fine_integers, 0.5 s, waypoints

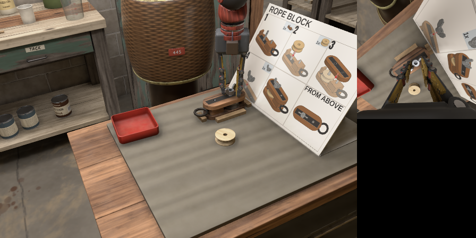R 494 123 92, 1 0 -100, 27 96 0, 29. Camera 1369 -144 621, -81 9 -57, 16 99 -7
49418,12292,9237,4221,31054,25,2913

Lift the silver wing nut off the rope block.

49125,11914,9299,-12381,28785,-66,16
